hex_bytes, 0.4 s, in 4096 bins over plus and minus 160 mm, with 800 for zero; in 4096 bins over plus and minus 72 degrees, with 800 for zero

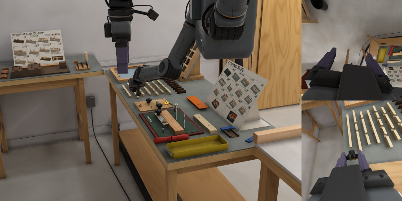R -123 788 2232, -24 64 73, 95 0 31, 37. L -83 290 1029, 0 100 0, -3 0 100, 94. Base. Camera 883, -1 36 93, 100 2 0

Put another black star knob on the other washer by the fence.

A657FF600800800800B7C800800800800800800000800800800
